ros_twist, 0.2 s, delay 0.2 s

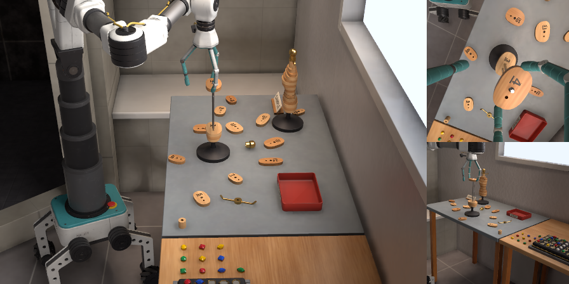R 385 -399 293, 0 2 -100, 91 -42 -1, 95, tips 0 -60 199, 45 23 200, -44 26 199. Base. Camera -366 -2156 1285, 34 77 -54, 91 -41 0

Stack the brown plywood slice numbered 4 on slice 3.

twist: {linear: {x: 0.001, y: 0.002, z: -0.110}, angular: {x: -0.03, y: -0.06, z: 0.04}}
gripper: {position: 0.079}
thumb: {thumb_x: 0.000, thumb_y: 0.000, thumb_z: 0.000}
index: {index_x: 0.000, index_y: 0.000, index_z: 0.000}
middle: {middle_x: 0.000, middle_y: 0.000, middle_z: 0.000}
cmd_vel: {linear: {x: 0.000, y: 0.000}, angular: {z: 0.00}}
